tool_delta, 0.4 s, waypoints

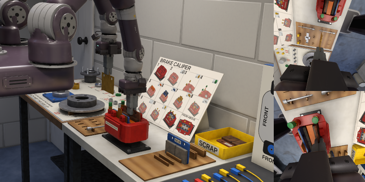R -2 438 1393, 1 100 0, 85 0 53, 5. L -105 320 1547, 0 100 0, -84 0 -54, 1. Base. Camera 557, 1 25 97, 100 -4 0

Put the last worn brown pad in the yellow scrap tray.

R497504419499500500495 L500501499500500500499 B500500500
